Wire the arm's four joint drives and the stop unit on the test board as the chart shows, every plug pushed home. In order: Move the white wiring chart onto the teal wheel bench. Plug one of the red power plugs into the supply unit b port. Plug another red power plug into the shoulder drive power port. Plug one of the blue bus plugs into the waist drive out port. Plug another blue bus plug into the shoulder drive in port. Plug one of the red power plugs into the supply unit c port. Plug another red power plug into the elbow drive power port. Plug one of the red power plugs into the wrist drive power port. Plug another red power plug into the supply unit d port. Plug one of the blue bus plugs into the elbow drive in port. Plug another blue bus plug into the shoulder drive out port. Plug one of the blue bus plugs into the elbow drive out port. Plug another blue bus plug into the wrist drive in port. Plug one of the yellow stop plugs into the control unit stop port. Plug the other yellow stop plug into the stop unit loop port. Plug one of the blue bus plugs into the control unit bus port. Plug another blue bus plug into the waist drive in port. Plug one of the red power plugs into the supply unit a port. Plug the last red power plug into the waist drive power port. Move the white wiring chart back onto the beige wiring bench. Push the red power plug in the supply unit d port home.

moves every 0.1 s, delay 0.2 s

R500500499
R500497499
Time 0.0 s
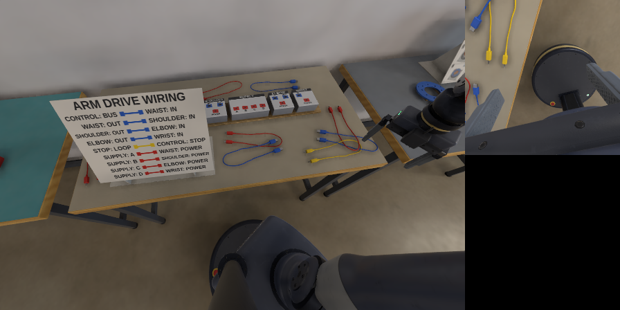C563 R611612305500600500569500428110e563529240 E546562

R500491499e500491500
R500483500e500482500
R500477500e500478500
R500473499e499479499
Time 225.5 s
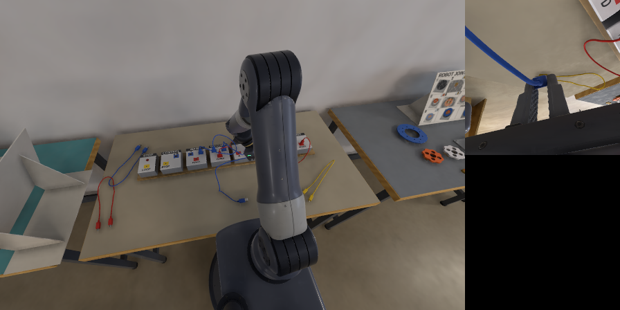C555 R541665355556580479535500594015e519550320 E490554

R511481515507513512500
R512483517507513512500
R513486518508513512500
R514488519508513511500
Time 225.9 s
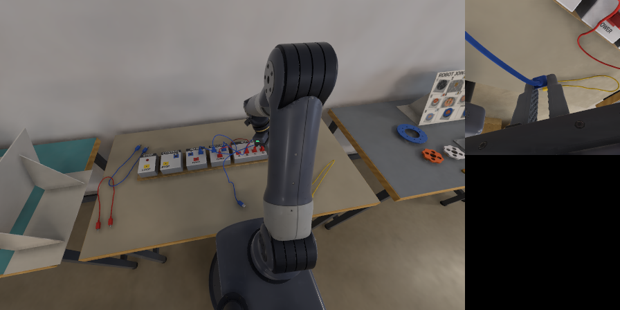C555 R546657361535591478553500585015e529544314 E490554

R514491520509513510500
R514493521510512510500
R515494521510512510500
R515495521510513510500
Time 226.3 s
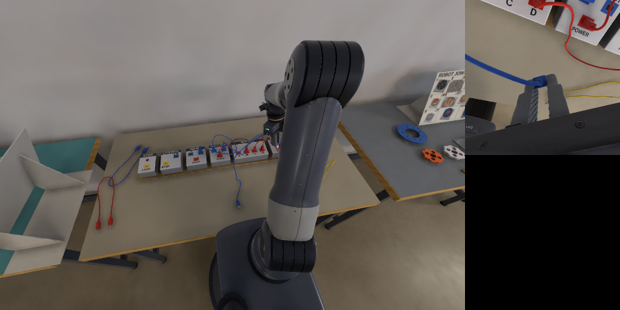C555 R552652370516598486569500573015e536543312 E490554

R515497522511513509500
R515499522511513508500
R515500521512513508500
R516500521512513507500
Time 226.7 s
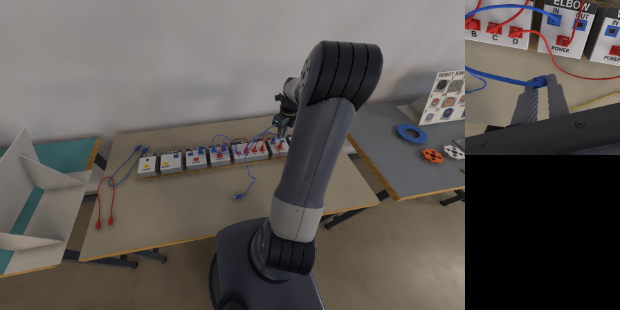C555 R558650380500600500581500558015e543543312 E490554

R516501522513513506500
R515504522513513506500
R513508519513513505500
R511514517513513505500
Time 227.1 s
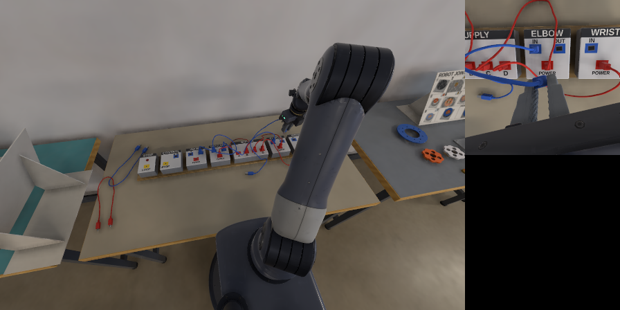C555 R565651390492598519591500541015e548544313 E490554

R509521513513512504500
R506527508512511503500
R504531504509508502500
R502532501504504500500
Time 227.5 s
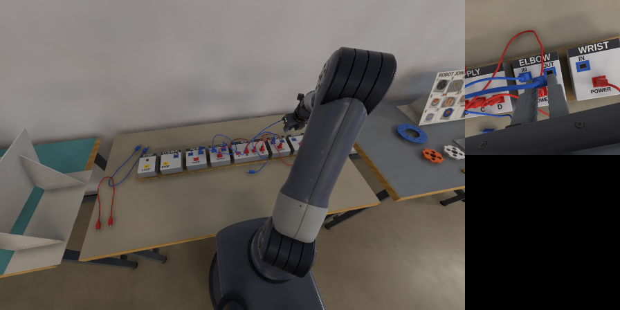C555 R570659397490592539597500523015e553547315 E490554

R500528501
R499520500
R500511499
R500504498
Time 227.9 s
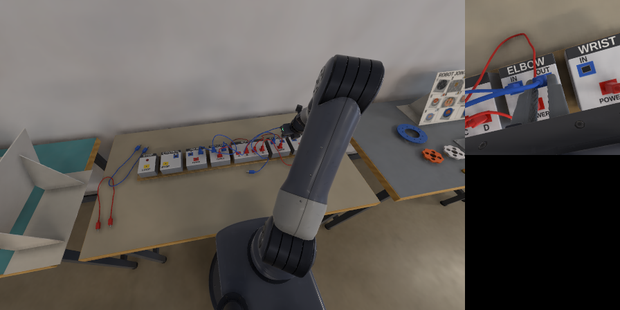C555 R570672398492589544598500517015e555553322 E490554

hold
hold
hold
hold
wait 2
